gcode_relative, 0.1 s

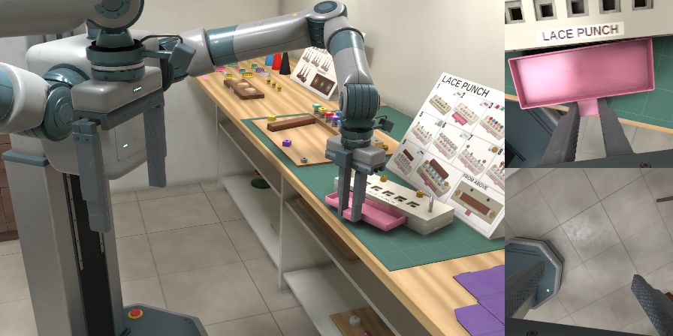R 400 -451 1072, 0 0 -100, 0 -100 0, 128. L 610 76 829, 0 -1 -100, 86 -50 0, 27. Base. Camera 774 -987 1382, -32 86 -39, 94 35 0

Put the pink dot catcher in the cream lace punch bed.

T2 G91 G1 X0.1 Y0.6 Z-1.0 A0.0 B0.0 C0.0 S0.1
